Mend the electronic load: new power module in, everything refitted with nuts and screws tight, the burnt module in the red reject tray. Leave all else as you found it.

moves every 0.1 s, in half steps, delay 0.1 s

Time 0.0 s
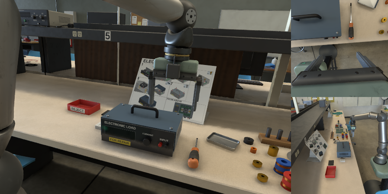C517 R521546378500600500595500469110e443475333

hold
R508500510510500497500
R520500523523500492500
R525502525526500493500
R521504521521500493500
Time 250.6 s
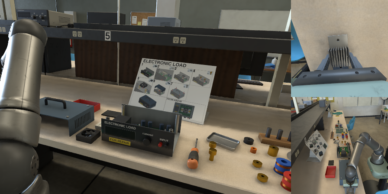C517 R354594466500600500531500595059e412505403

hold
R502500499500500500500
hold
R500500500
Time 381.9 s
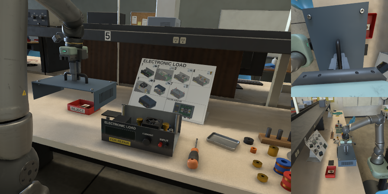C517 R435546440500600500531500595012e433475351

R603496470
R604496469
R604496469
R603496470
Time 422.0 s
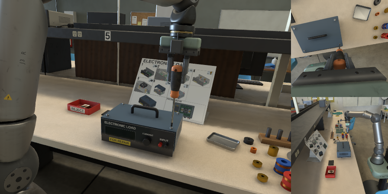C517 R525532395500600500595500470031e447476350

R499500498500384500500
R500500500499384498500
R500498500499384498500
R502498499500382500500
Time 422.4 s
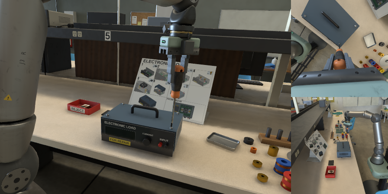C517 R525532395500600500584500555031e447475349

R502500499500384500500
R500502500500392500500
R500508500500432500500
R500514500500484500500
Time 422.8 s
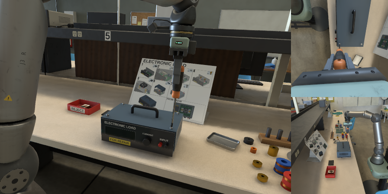C517 R525532395500600500518500598031e448475349

R500510500500546500500
R500506500500594500500
R500504500500614500500
R498504501500618500500
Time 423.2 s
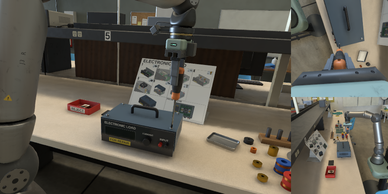C517 R525533395500600500557500582031e447475349

R500504500500618500500
R501504502500618500500
R501504502500618500500
R501504502500618500500
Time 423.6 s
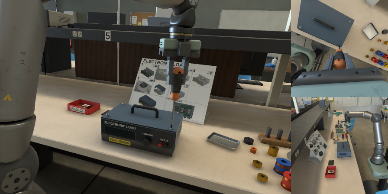C517 R525533395500600500600500508031e447475349

R500504500502618499500
R500504500502618499500
R501504502500618500500
R501504502500618500500
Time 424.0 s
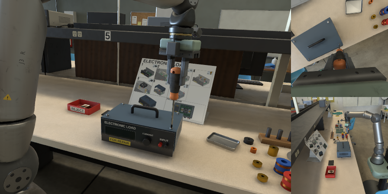C517 R525533395500600500569500428031e447476350

R501504502502620499500
R501504502502618499500
R503504501500618500500
R503504501500618500500
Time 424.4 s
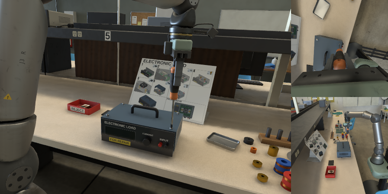C517 R525534395500600500488500401031e447476351

R502504499502620499500
R500504500501618497500
R500504500499618498500
R503504501500618500500
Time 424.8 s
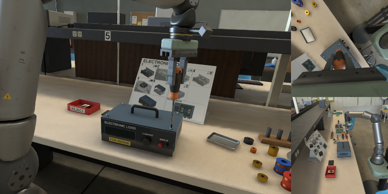C517 R525534395500600500415500447031e446476351

R502504499500620500500e494502510
R502504499499612498500
R500504500499568498500
R502504499500524500500
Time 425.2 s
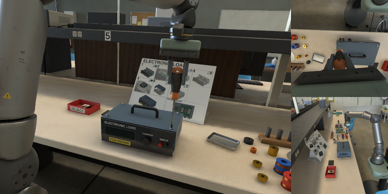C517 R525534395500600500403500526031e446476353

hold
R500504500499502498500
hold
hold
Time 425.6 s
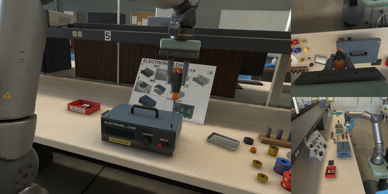C517 R525534395500600500405500530031e445476353

R502496499
R502490499499492498500
R500490500499450498500
R499494503500406500500
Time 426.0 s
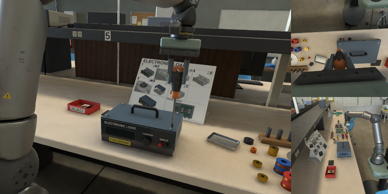C517 R526532395500600500403501523031e445476353

R501498502500388500500
R500500500500384500500
R500500500498384501500
R500500500498384501500
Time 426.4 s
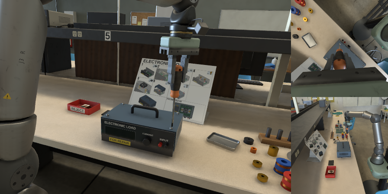C517 R525532395501600500418500442031e446476352

R500500500500384500500
R497498499500384500500
R500500500500384500500
R500500500498384501500
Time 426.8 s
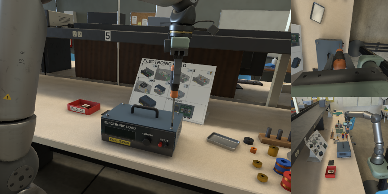C517 R525532395501600500493500400031e446476351

R500500500498382501500
R498500501500382500500
R500500500500384500500
R499498498500384500500
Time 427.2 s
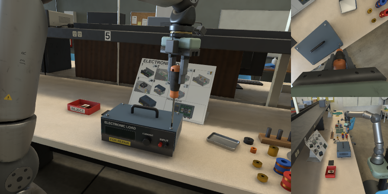C517 R525532395500600500573500432031e447476350

R500500500500384500500
R499500498500384500500
R500500500500382500500
R500498500500384500500
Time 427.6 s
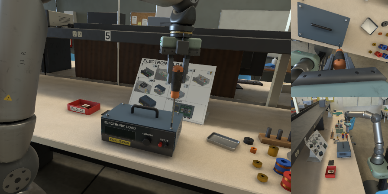C517 R525532395500600500599500514031e447476349

R502500499499384498500
R502500499499382498500
R500500500500384500500
R500500500500392500500
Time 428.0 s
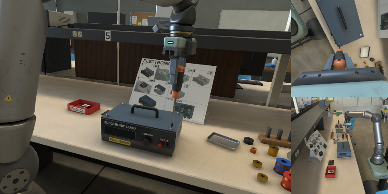C517 R525532395500600500551500586031e447476349

R500508500500432500500
R500514500500476500500
hold
hold
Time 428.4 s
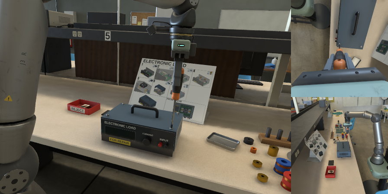C517 R525534395500600500513500599031e448476348

hold
R500504500500546500500
R499504498500592500500
R500504500500608500500
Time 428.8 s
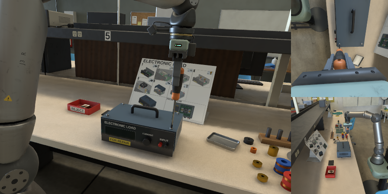C517 R525534395500600500535500594031e448476348

R500504500500608500500
R500504500500608500500
R500504500500608500500
R499504503500610500500
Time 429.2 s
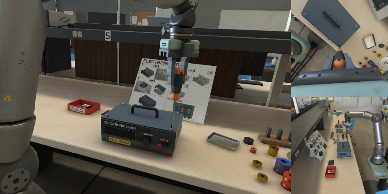C517 R525534395500600500592499539031e447476349

R501504502500610500500
R501504502500608500500
R501504502500610500500
R500504500502610499500
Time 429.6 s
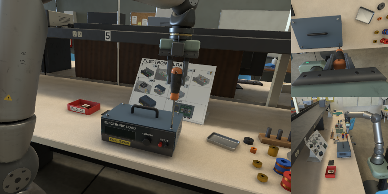C517 R525534395500600499592500461031e447476350

R500506500502606499500
R501506502502582499500
R501506502500556500500
R503506501500544500500
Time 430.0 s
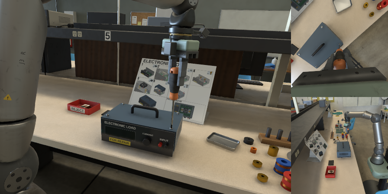C517 R525534395500600499550499413031e447476350

R503506501502542499500
R500500500500492500500
hold
hold
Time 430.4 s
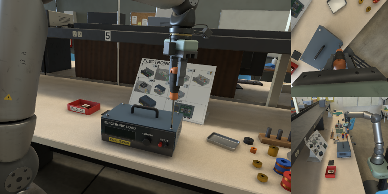C517 R525534395500600499544499410031e447476350

hold
hold
R500500500500504500500
R500498500500508500500
R500494500500506500500
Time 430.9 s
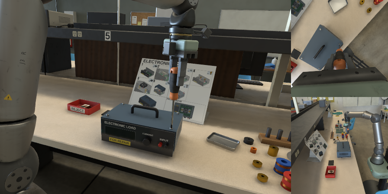C517 R525534395500600499543499410031e447476350

R500490500
R500492500
hold
hold
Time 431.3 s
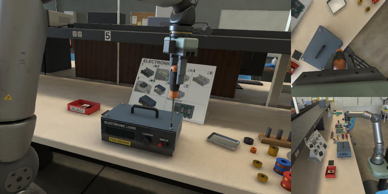C517 R525532395500600499541499409031e447476350

R501482502500494500500
R504468507500482500500
R505476518500448500500
R509488529500416500500
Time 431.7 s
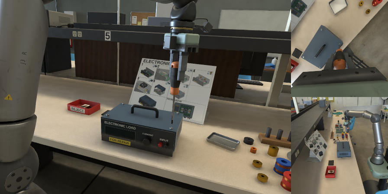C517 R526529396500600499546499411031e447476351

R512492534500402500500
R513494536500400500500
R511494537500400500500
R512494534500400500500
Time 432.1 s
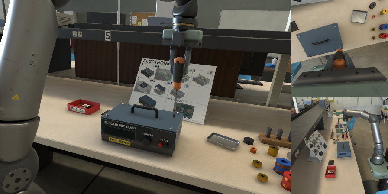C517 R528526403500600500592500462031e451478355

R512494534500398500500
R513496536500398500500
R511496537500400500500
R512498534500400500500
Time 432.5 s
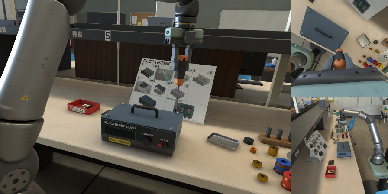C517 R531525411500600500593500537031e457480360

R512500534500400500500
R513500536500400500500
R511500537500398500500
R511500535500400500500
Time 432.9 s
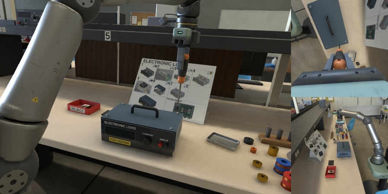C517 R533525419500600499541500591031e463484364

R511500533500406500500
R509500529500416500500
R507500521501438502500
R505500513501462502500
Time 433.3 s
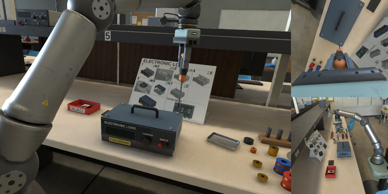C517 R536525426500600499472501596031e469488368

R503500505500482500500
hold
hold
R500500500500500500500
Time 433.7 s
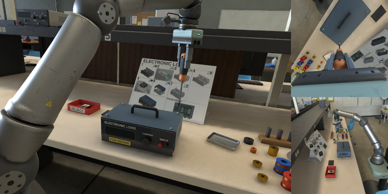C517 R536525428500600499455501589031e471489369

hold
R500512500502500499500
R500524500
R500526500
R500524500
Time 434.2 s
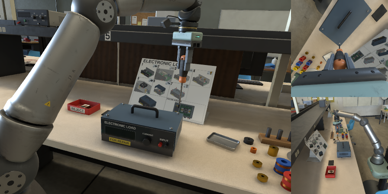C517 R536528428500600500455500589031e470488369

R499522498
R500518500500506500500
R500512500500548500500
R500508500500594500500
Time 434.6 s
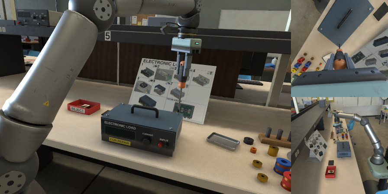C517 R536532428500600500456500590031e469488368

R500508500501614502500
R501508502499616503500
R499506503498616501500
R497506504498618501500
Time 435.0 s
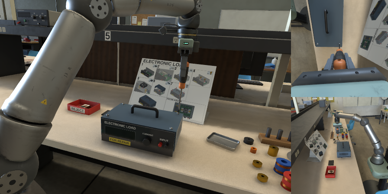C517 R536533427500600501532499595031e468487369

R498506501500618500500
R498506501501618502500
R499506503501618502500e487504518
R499506503501618502500
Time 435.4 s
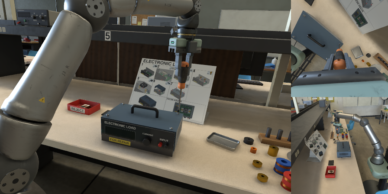C517 R536533427501600501594499534031e465487372

R499506503501618502500
R499506503501618502500
R500506504501618502500
R500506504501616502500
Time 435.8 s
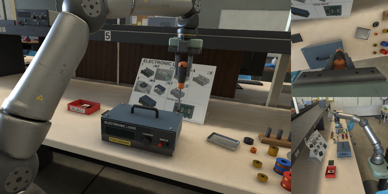C517 R536533427501600500586500448031e463488375

R501506502501616502500
R501506502501618502500
R499506503500618500500
R499506503500618500500
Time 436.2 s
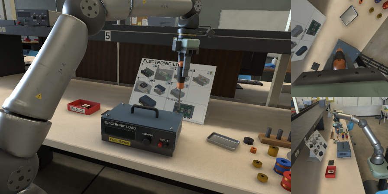C517 R536533428500600500514500401031e462490378

R501506502500618500500e488508523
R501506502501616502500
R501506502500616500500
R501506502500618500500
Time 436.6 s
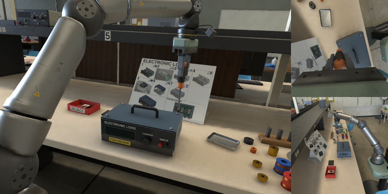C517 R536533428500600500432500426031e460491383

R501506502500618500500
R501506502500610500500
R501506502500568500500
R501506502499524498500
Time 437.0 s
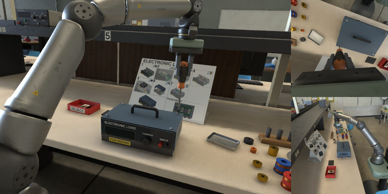C517 R536533428500600501400500504031e458493386

hold
hold
R501498502500500500500
R501490502500492500500
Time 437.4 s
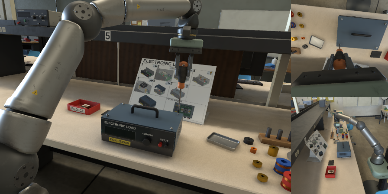C517 R536533428500600500401500514031e458493387

R500490500500450500500
R500494500502406499500
R500498500502388499500
R498500501500384500500
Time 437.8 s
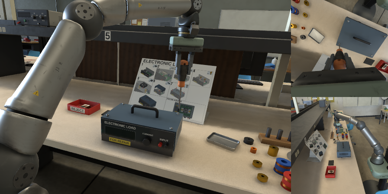C517 R537531428500600501403500478031e459492385

R498500501500384500500e506496490
R500500500500384500500
R500500500499384498500
R500498500499384498500
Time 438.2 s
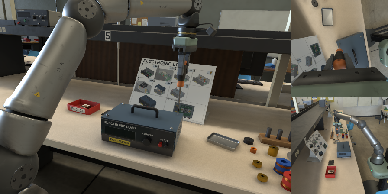C517 R536532428500600501455500411031e461491381

R498498501500384500500
R500500500500384500500
R499500498500384500500
R497500499500382500500
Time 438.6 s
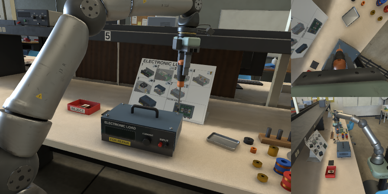C517 R536531428500600501541500409031e463489378

R500500500499384498500
R500500500499384498500
R500500500500382500500
R501500497500384500500
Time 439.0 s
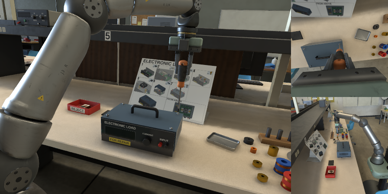C517 R536532428500600500597500475031e464488374

R500498500500384500500
R500498500500384500500
R502500499500382500500
R500500500502382499500
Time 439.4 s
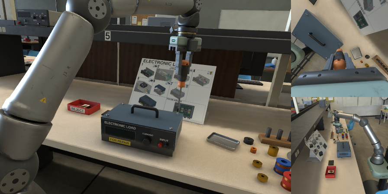C517 R536531428500600500581500559031e467488372

R500498500502384499500
R500500500499392498500
R500508500499434498500e499500498
R500514500500486500500e495498503
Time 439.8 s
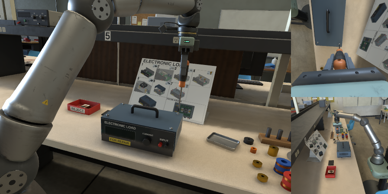C517 R536531428500600500507500600031e469488369

R500510500500546500500e492498507
R500508500501592502500
R498506501501612502500
R498506501501618502500
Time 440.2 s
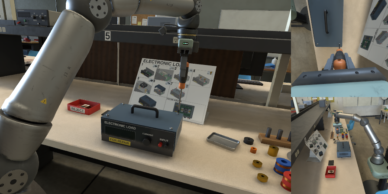C517 R536533427500600501532499595031e467487370

R499506503499620503500
R499506503499618503500
R499506503501618502500
R499506503501618502500
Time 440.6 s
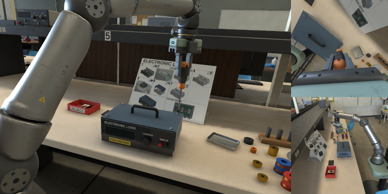C517 R536533428500600500594499535031e465488373

R499506503501620502500
R499506503501620502500
R499506503501618502500
R502506503501618502500
